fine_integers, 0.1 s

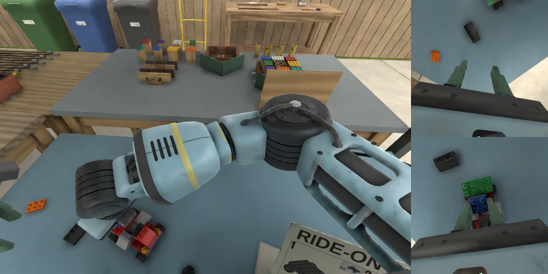R 392 182 844, 18 24 -95, 82 -58 1, 31. L 357 359 921, 1 0 -100, -95 -30 -1, 50. Base. Head -7 46. Camera 199 -10 1298, 69 -8 -72, -12 -99 0
39186,18247,84377,-26468,-13758,-4118,3051,35729,35884,92144,-25294,18601,-143,4969,0,0,0,-1203,7987

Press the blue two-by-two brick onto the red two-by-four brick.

39179,18257,82978,-26469,-13753,-4111,46,35735,35881,92140,-25296,18602,-142,4969,-1,4,0,-1184,7985
